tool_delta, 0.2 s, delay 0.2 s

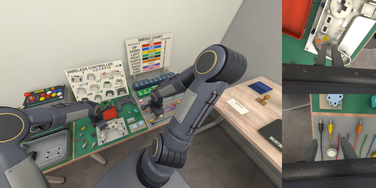R 90 646 377, -1 100 0, -49 -1 87, 51. L -248 669 299, 0 100 0, 67 0 -74, 11. Base. Camera 1528, 0 75 66, 100 0 0

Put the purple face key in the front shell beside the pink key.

L499499503500501500497
